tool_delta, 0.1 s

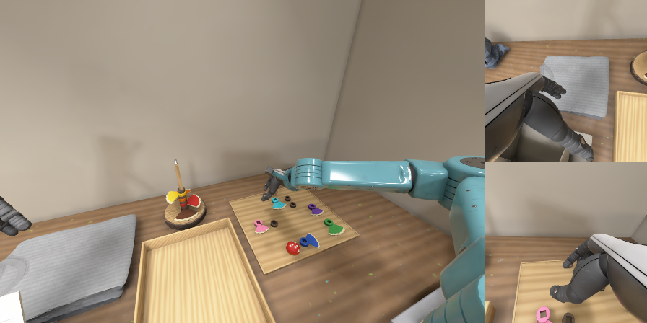R 80 398 510, -48 87 13, 21 -3 98, 24, tips 15 20 124, 15 74 125, 6 43 74. L -389 246 227, 50 86 -2, 78 -47 -41, 96, tips 15 12 123, 21 -106 124, 4 -106 125. Base. Head -36 28. Camera 530, 0 47 88, 100 0 0

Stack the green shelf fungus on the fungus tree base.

R439498475490504517501t500500500i500500499m500500499 L500500500500500500500 B500500500
